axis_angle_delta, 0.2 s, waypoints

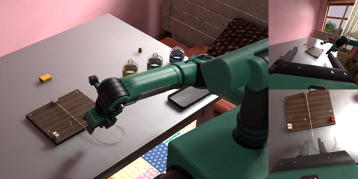R 540 112 880, 43 4 -90, 12 -99 1, 32. L 504 483 1060, 60 -79 -7, -80 -60 -1, 110. Camera -371 637 1834, 64 -47 -61, -58 -81 1

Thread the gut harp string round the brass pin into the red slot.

right position: -0.1 0.0 -3.7; rotation: 0.74 -0.28 0.61 0.6; gripper: 1.8
left position: 0.0 -0.1 0.0; rotation: 0.72 -0.70 0.03 0.1
